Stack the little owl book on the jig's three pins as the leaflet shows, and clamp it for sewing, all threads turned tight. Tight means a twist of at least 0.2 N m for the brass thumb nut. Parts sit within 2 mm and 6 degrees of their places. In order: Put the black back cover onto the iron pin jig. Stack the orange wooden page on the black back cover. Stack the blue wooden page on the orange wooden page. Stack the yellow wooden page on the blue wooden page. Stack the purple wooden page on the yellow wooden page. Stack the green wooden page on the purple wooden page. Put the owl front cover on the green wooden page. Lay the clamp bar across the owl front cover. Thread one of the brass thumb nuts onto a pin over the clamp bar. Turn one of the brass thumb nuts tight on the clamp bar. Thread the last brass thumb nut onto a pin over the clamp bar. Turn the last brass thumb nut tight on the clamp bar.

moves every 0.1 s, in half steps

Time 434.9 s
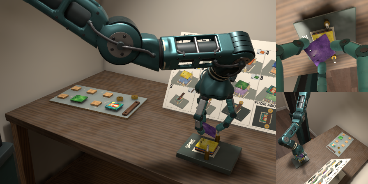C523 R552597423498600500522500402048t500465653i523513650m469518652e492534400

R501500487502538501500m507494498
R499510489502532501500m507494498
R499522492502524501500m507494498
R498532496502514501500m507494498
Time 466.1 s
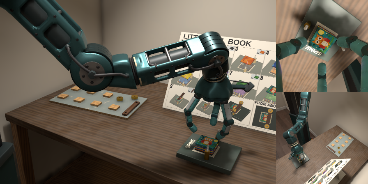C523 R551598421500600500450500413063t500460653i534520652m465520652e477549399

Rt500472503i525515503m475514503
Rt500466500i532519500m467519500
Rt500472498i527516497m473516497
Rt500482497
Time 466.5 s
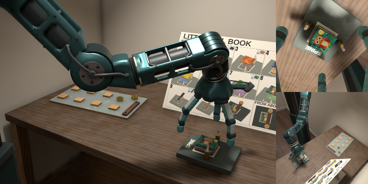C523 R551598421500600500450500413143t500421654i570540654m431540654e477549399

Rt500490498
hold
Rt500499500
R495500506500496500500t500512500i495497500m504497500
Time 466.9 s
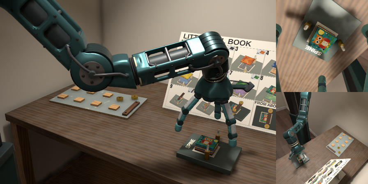C523 R551598421500600500450500413148t500414653i573542653m427542653e477549399

R487500518500488500500t500513500i490494500m509495500
R478500534500478500500t500510499i490494500m510494500
R469498547500470500500t500507499i491495499m509495499
R463498555502464501500t500505500i491495500m509495500
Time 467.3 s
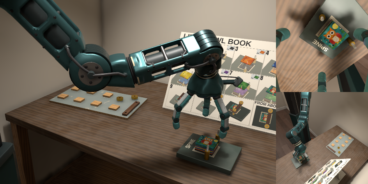C523 R546598428501600500466500406122t500430653i560534653m440535653e476550401

R461496556502462501500t500505500i490494500m510494500
R461498556502462501500t500505500i490494500m510494500
R460498555500462500500t500507500i490494500m510494500
R458500554500462500500t500508500i490494500m510494500
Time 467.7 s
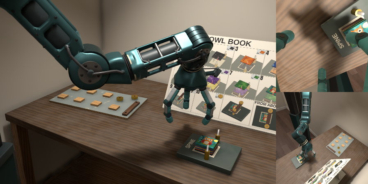C523 R538597440501600500493500400098t500438653i548527653m452528653e474551405

R458500554499462502500t500508500i490494500m510494500
R460500555500462503500t500508500i490494496m510494496
R460500555502462501500t500509500i490494491m510494491
R460500552502462501500t500509499i490494486m510494487
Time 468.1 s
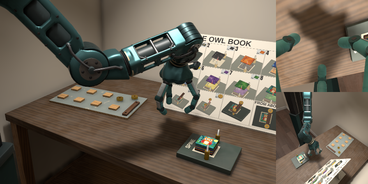C523 R529597451500600500521500402070t500449653i534519646m466520646e472551410

R458500551500462500500t500511497i490494488m510494488
R458500551500462500500t500512492i490494493m510494493
R458500551500462500500t500511489i497498497m503498497
R458498551502462501500t500512488i497498499m503499499
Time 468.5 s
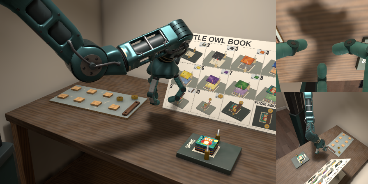C523 R520597462500600500547500412046t500464643i524514637m475514637e471550416

R457498550502462501500t500510492i498499500m503498500
R457500550499462502500t500508496m503498500
R457500550499462502500t500501502i498499499m502499499
R457502550500464500500t500497502i495497497m505497497
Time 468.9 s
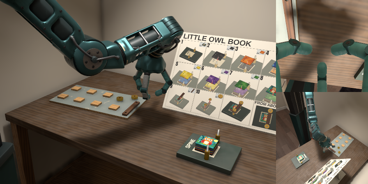C523 R511597472500600499569500428036t500471639i522513636m478513636e469549422

R455506548502462501500t500498499i499500500m500500499
R456520547502462501500t500504498
R456538544500464500500t500505498m498501501
R460552540500468500500
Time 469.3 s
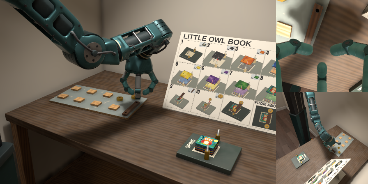C523 R502603481500600499586500448034t500474637i521512636m478513636e467547429

R470554532500474500500
R479550524502482501500
R489540512500490500500
R496524505
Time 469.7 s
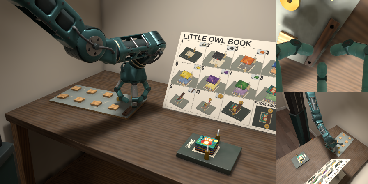C523 R498613486500600499591500459034t500475637i522512636m478513636e467544434

hold
R498502499
hold
hold
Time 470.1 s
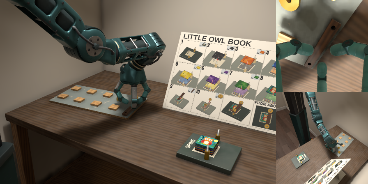C523 R498613486500600499591500459034t500475637i522512636m478513636e467544434

R500512500
R500522500
R500524500
R500520500
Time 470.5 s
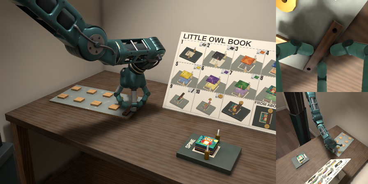C523 R498617485500600499591500459034t500475637i522512636m478513636e468543435

R500512500
hold
hold
Rt500502500i498499500m502499500
Rt500505500i496498500m504498500
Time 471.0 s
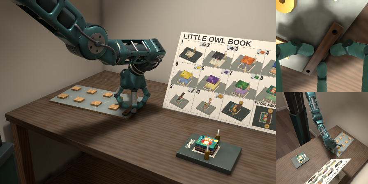C523 R498618486500600500591500459032t500476636i521512636m479512636e468542435

Ri496498500
Rt500504500i496498500m504498500
Rt500498500i501500500m504498500
Rm504498500
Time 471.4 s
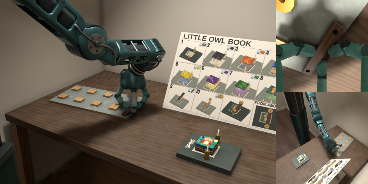C523 R498618485500600499591500459026t500478636i518511636m483510636e468543435

Rt500499500i499500500m501500500
Rt500503499i497498499m501499499
Rt500505498i494496497m503498497
hold
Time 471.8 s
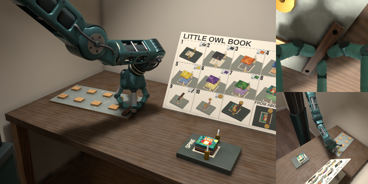C523 R498618485500600499591500459023t500478636i516509635m484509635e468543435

Rt500505498i496497498m504498498
Rt500504499i497498499
hold
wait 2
R502484501
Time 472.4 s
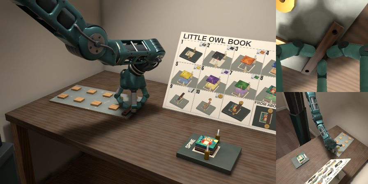C523 R498618485500600499591500459022t500478636i516509636m485509636e468543435

R504462501501498498500t500504498i498497498m502498498
R523436507501488498500i498497498m502498498
R545422510498480499500i498497499m502498499
R566424507498472496500i499497499m501498499
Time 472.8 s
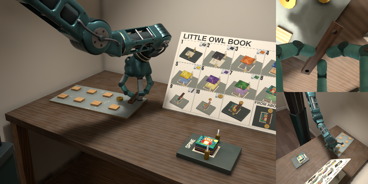C523 R504605487501600500595499468021t500478636i515509636m485509635e471539436

R578440493499466492500i499497499m501497499
R588460476503464487500i499497499m501497499
R594472460505466483500t500505498i499497499m501497499
R592482450506468481500i499497498m501497499
